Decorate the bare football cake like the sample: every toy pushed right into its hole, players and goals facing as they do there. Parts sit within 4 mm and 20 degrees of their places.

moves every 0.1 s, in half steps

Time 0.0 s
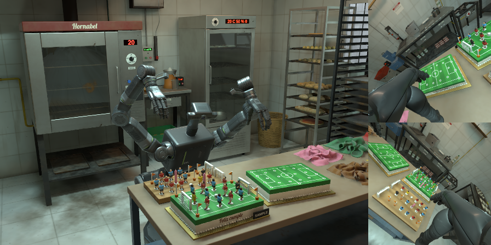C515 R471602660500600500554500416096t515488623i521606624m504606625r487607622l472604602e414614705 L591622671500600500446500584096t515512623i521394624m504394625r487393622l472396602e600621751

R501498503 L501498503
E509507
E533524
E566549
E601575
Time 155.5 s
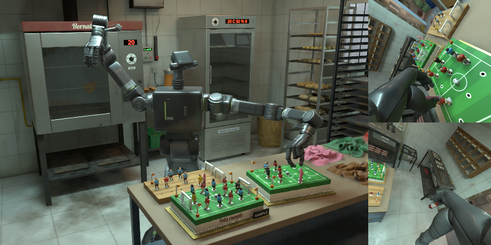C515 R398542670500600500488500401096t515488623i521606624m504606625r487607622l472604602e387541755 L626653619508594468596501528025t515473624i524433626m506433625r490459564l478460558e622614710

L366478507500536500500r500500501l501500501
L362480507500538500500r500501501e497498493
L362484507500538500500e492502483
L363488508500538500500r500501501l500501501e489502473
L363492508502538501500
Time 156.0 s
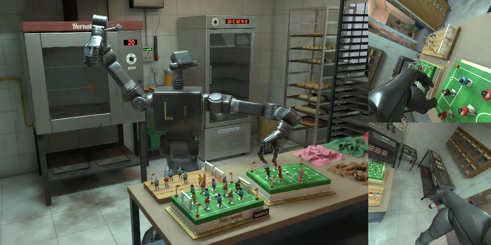C515 R397542670500600500488500401096t515488623i521606624m504606625r487607622l472604602e387541755 L593649621499594466600500498025t515473624i524433626m506433625r490460566l479460559e621614708

L365492506502538501500
L363494505500538500500
L365496506499536502500
L365500506499536502500
L365500506500536500500e454512437
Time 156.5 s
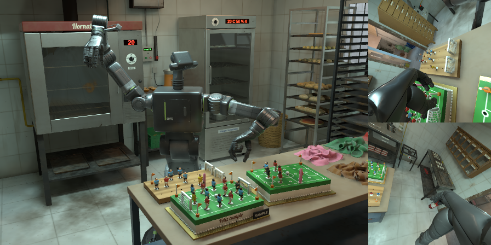C515 R397542670500600500488500401096t515488623i521606624m504606625r487607622l472604602e388541754 L560648623488594468594501467025t515473624i524433626m506433625r490460566l478461560e614618696

L363502505500538500500e444510430
L366502507500538500500e438510431
L366504507500538500500e430514430
L365504506500536500500e419510427
L365506506499536502500
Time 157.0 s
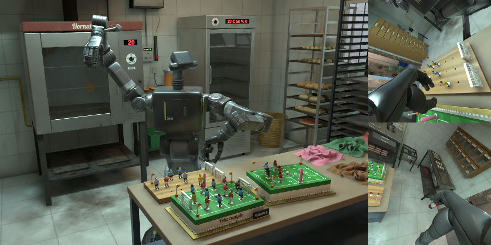C515 R397542670500600500488500401096t515488623i521606624m504606625r487607622l472604602e387541755 L527649624480594474580500439025t515473624i524433626m506433625r490460566l478461560e598621679

L365508506499536502500
L365510506499538502500
L365512506500538500500e384500442
L366514507500538500500e379496450
L372514506498534499500e376494461
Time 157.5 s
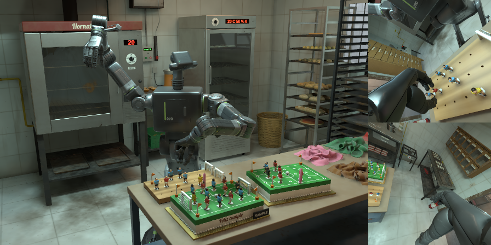C515 R397543670500600500488500401096t515488623i521606624m504606625r487607622l472604602e388541755 L494652626472594481557500418025t515473624i524433626m506433625r490460566l478461560e572622664

L399518506497528501500e398500476
L429520504499520502500e426502488
L469524503
L491524503
L504528501
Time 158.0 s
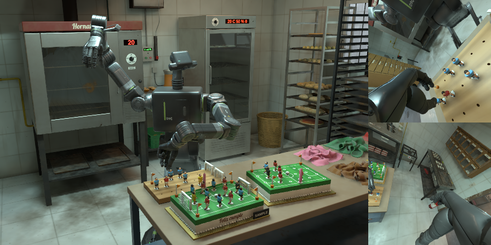C515 R397543670500600500488500401096t515488623i521606624m504606625r487607622l472604602e387541755 L478658627470594485544500410025t515473624i524433626m506433625r490460566l478461560e556623661

L503530502
L502530501
L502528501
L502520501
L503512502
